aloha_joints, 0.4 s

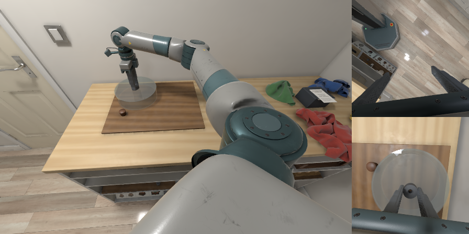R joints 82 46 -77 72 -98 95 -12, 711 -418 97, 0 0 -100, 60 -80 0, 41. L joints 0 115 14 130 118 -84 41, 380 423 272, 0 0 -100, 0 100 0, 128. Torso joints 730. Base. Head -51 49. Camera 106 -60 572, 42 -51 -75, -77 -64 0
[-0.007, 2.012, 0.242, 2.264, 2.055, -1.457, 0.722, 1.00, 1.439, 0.808, -1.343, 1.251, -1.703, 1.666, -0.212, 0.32, 0.730, 0.000, 0.000, 0.000, -0.881, 0.848]

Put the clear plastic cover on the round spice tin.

[-0.007, 2.012, 0.241, 2.264, 2.054, -1.457, 0.722, 1.00, 1.438, 1.068, -1.302, 1.564, -1.636, 1.722, -0.155, 0.24, 0.730, 0.000, 0.000, 0.000, -0.881, 0.848]
